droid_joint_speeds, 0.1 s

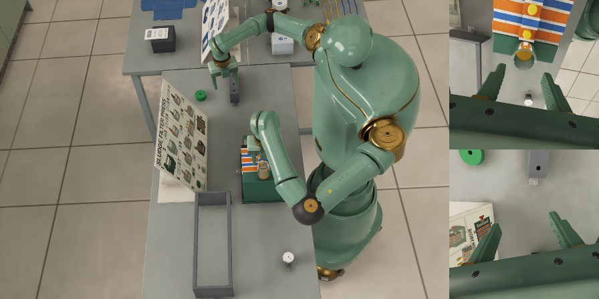R joints 38 67 -27 114 123 -131 -9, 401 -393 187, -2 0 -100, -100 -1 2, 74. L joints 87 26 -72 117 136 -133 -150, 391 76 267, 1 -1 -100, -95 30 -2, 56. Torso joints 340. Base. Camera 668 910 1584, -10 -57 -81, -96 27 -7

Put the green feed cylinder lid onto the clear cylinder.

[-0.25, -0.50, 0.36, -0.93, -0.73, 0.04, -1.04, 0.33, 0.28, 0.37, -0.21, 0.24, 0.00, 0.32, 1.06, 0.49, -0.002, 0.000, 0.000, 0.00]
